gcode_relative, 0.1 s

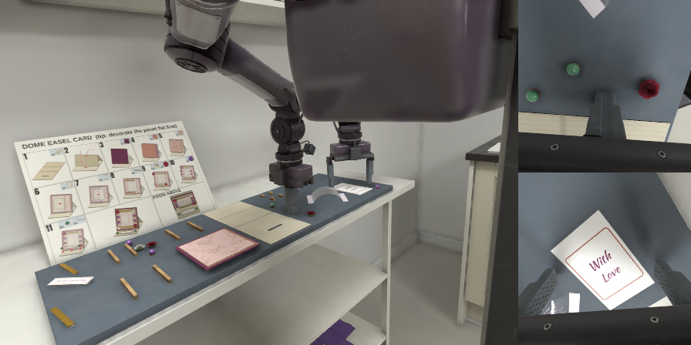R 403 -416 940, 1 0 -100, -56 -83 0, 110. L 405 -157 928, 0 0 -100, -100 0 0, 0. Base. Camera -128 386 1221, 75 -62 -24, -65 -75 -8

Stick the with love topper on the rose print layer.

T1 G91 G1 X0.3 Y0.2 Z-2.8
